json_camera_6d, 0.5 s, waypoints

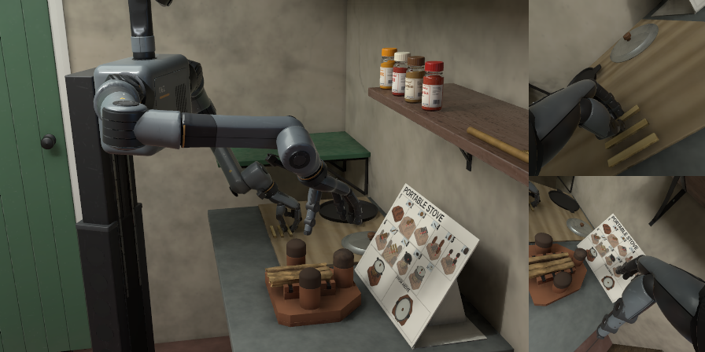R 143 105 1395, 3 95 31, 79 -21 57, 96, tips 17 -13 122, 29 106 123, 6 107 125, -18 107 121. L 84 176 2118, 4 95 31, -99 8 -12, 6, tips 16 -35 123, 24 -57 125, 6 -57 124, -13 -40 62. Base. Camera 845, -3 -95 -31
{"right": {"position": [0.143, 0.105, 1.395], "rotation": [-0.606, -0.228, 0.762, 0.795, -0.208, 0.570], "gripper": 0.096, "thumb": [0.017, -0.013, 0.122], "index": [0.029, 0.106, 0.123], "middle": [0.006, 0.107, 0.125], "ring": [-0.018, 0.107, 0.121]}, "left": {"position": [0.084, 0.176, 2.118], "rotation": [0.137, 0.303, -0.943, -0.990, 0.077, -0.120], "gripper": 0.006, "thumb": [0.016, -0.035, 0.123], "index": [0.024, -0.057, 0.125], "middle": [0.006, -0.057, 0.124], "ring": [-0.013, -0.040, 0.062]}, "base": [0.000, 0.000, 0.000]}

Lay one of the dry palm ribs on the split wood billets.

{"right": {"position": [0.144, 0.105, 1.395], "rotation": [-0.606, -0.228, 0.762, 0.795, -0.207, 0.571], "gripper": 0.096, "thumb": [0.017, -0.013, 0.122], "index": [0.029, 0.106, 0.124], "middle": [0.006, 0.107, 0.125], "ring": [-0.018, 0.107, 0.121]}, "left": {"position": [0.084, 0.149, 2.102], "rotation": [0.138, 0.303, -0.943, -0.990, 0.078, -0.120], "gripper": 0.000, "thumb": [0.018, -0.046, 0.120], "index": [0.023, -0.051, 0.123], "middle": [0.006, -0.052, 0.122], "ring": [-0.013, -0.041, 0.057]}, "base": [0.000, 0.000, 0.000]}
